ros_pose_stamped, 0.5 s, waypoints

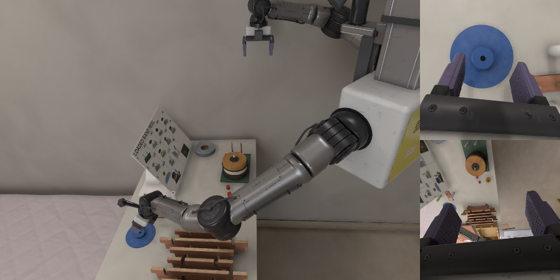R 546 29 574, 0 6 -100, -66 -75 -5, 94. L 516 717 79, 45 32 -83, 59 -81 1, 66. Base. Camera -307 816 987, 70 -41 -59, -57 -81 -12
right_pose: {position: {x: 0.5461, y: 0.0288, z: 0.5741}, orientation: {x: -0.936, y: 0.351, z: 0.013, w: 0.030}}
right_gripper: {position: 0.0940}
left_pose: {position: {x: 0.5157, y: 0.7167, z: 0.0792}, orientation: {x: -0.909, y: -0.297, z: -0.278, w: 0.086}}
left_gripper: {position: 0.0657}
base: {forward: 0.0000, left: 0.0000, turn_left: 0.000}

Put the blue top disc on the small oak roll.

right_pose: {position: {x: 0.5457, y: 0.0288, z: 0.5734}, orientation: {x: -0.936, y: 0.351, z: 0.014, w: 0.030}}
left_pose: {position: {x: 0.5152, y: 0.7272, z: 0.0762}, orientation: {x: -0.908, y: -0.299, z: -0.278, w: 0.089}}
base: {forward: -0.0001, left: 0.0001, turn_left: 0.000}
